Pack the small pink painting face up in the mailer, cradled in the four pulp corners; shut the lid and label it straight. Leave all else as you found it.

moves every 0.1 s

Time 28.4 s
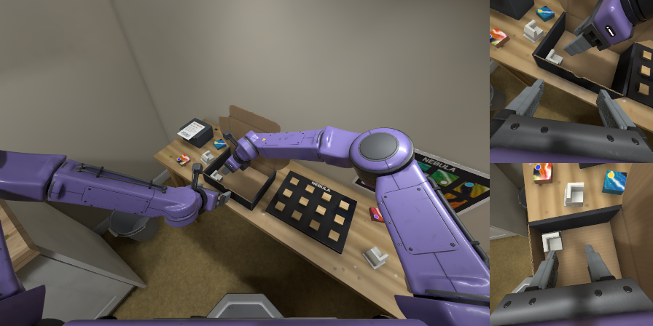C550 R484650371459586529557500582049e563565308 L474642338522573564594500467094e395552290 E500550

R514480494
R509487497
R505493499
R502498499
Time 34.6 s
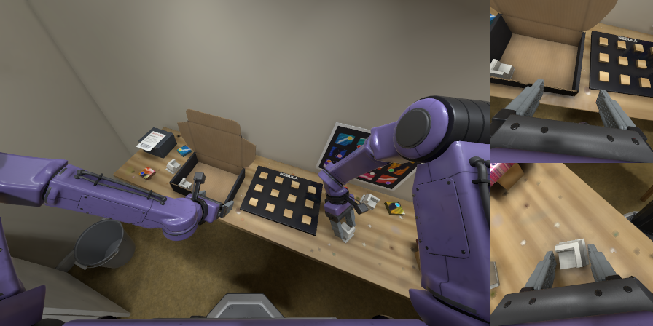C550 R588665312534582454419500441058e571544302 L477642330526573563592500462094e395552290 E500550

hold
hold
hold
R500500500500499500496
hold
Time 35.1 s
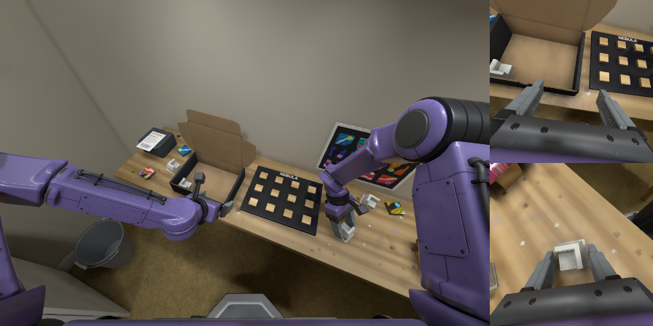C550 R588666311534582454419500441058e571544302 L477642330526573563592500462094e395552290 E500550

R500500500
R500499500500500500496
hold
R500500500500500500496
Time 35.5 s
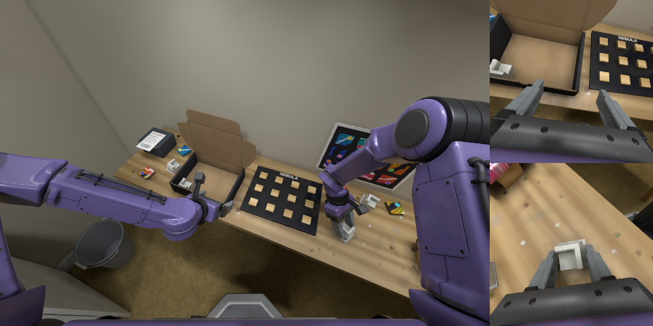C550 R588666312534582454420500441050e571544302 L477642330526573563592500462094e395552290 E500550

hold
R500500500500500500496
hold
R500500500500500500496
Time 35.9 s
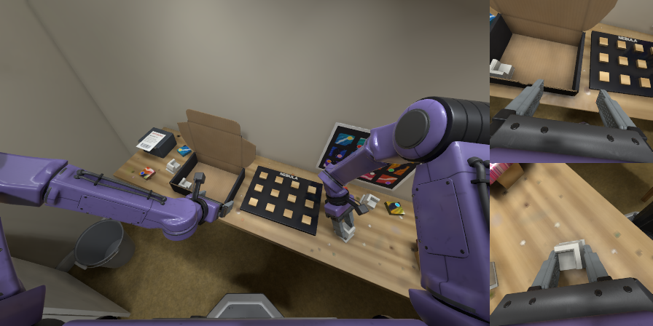C550 R588666312534582454420500441043e571544302 L477642330526573563592500462094e395552290 E500550

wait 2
R500495500
R500488500
R500477500
R499467499
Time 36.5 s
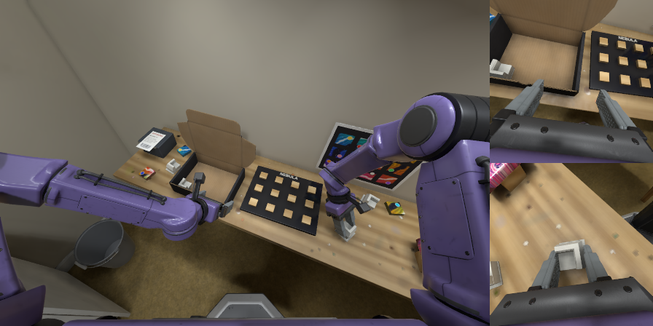C550 R588662312534582454420500441043e571541301 L477642330526573563592500462094e395552290 E500550

R499465499
R500472499
R500483500
hold
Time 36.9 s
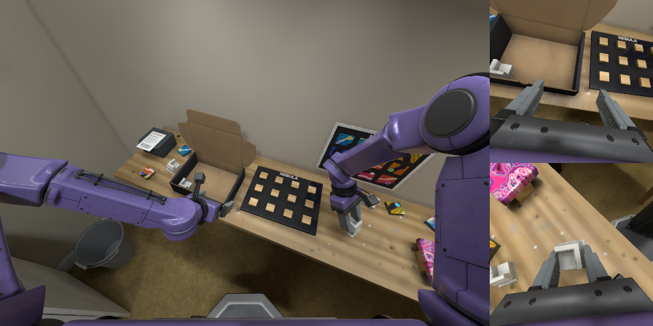C550 R588652312534582454420500441043e571533296 L477642330526573563592500462094e395552291 E500550

hold
R500500500
hold
hold
R494497503500495500500 L494500503500498500500
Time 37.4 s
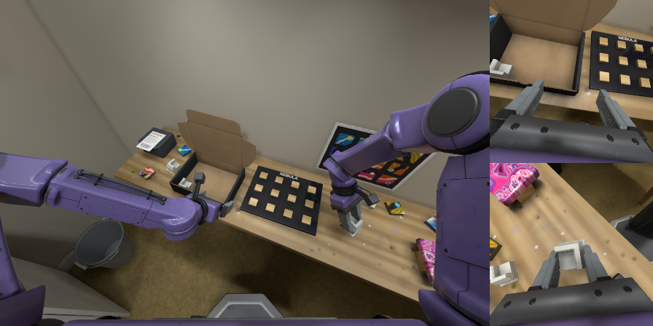C550 R588651312534582454420500440043e571533296 L477642330526573563592500462094e395552290 E500550

R485493508499488501500 L485500506500496500500
R471488517498477503500e474492497 L472500511499492500500
R459483523497468504500 L460500514499488500500
R448479529496460504500 L448500515499485500500
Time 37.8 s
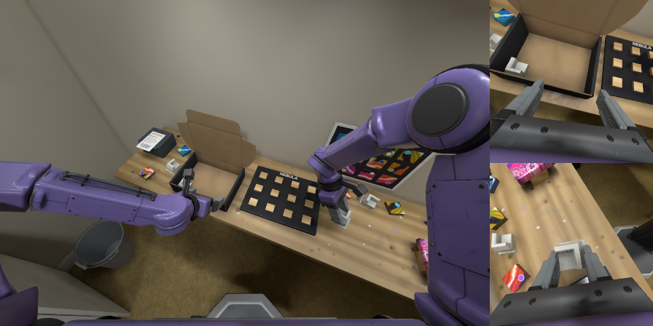C550 R577647318544582464441496420043e563530295 L466642334519574565596500472094e390552286 E500550

R442477532496456504500 L440500514500483500500
R439477534496455504500 L436500511500482500500
R439477535497456504500 L437499509501481501500
R438477535498457504500 L444499506501483501500
